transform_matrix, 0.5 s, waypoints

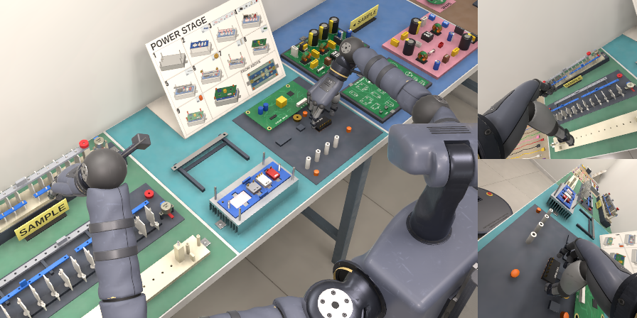R 607 -363 28, 0 0 -100, -1 100 0, 42, tips 15 7 125, 15 86 126, 6 43 74, -10 40 66, -22 39 60. L 540 421 353, 0 0 -100, -99 -17 0, 96, tips 15 12 123, 21 -106 124, 4 -106 125, -13 -107 122, -28 -104 102. Base. Camera -208 688 1333, 49 -44 -75, -65 -76 1
right matrix: -1.000 -0.010 -0.002 0.607 -0.010 1.000 -0.001 -0.363 0.002 -0.001 -1.000 0.028; gripper: 0.042; thumb: 0.015 0.007 0.125; index: 0.015 0.086 0.126; middle: 0.006 0.043 0.074; ring: -0.010 0.040 0.066; little: -0.022 0.039 0.060
left matrix: 0.167 -0.986 0.000 0.540 -0.986 -0.167 0.001 0.421 -0.001 0.000 -1.000 0.353; gripper: 0.096; thumb: 0.015 0.012 0.123; index: 0.021 -0.106 0.124; middle: 0.004 -0.106 0.125; ring: -0.013 -0.107 0.122; little: -0.028 -0.104 0.102
base: 0.000 0.000 0.000

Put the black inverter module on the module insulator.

right matrix: -1.000 -0.011 0.004 0.609 -0.011 1.000 -0.008 -0.364 -0.004 -0.008 -1.000 0.016; middle: 0.007 0.043 0.074; ring: -0.010 0.040 0.065; little: -0.021 0.039 0.060
